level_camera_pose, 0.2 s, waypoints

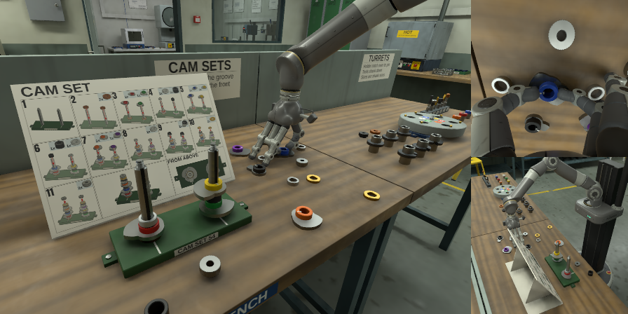R 167 352 797, -2 100 -1, -79 -2 -61, 29, tips 0 -29 156, 30 107 170, 0 23 159, -30 109 170. Camera 362, 1 43 90, 100 -3 0
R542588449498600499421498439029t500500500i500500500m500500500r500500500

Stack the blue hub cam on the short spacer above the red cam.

R542582447499600499420499440016t500513495i500492505m500479489
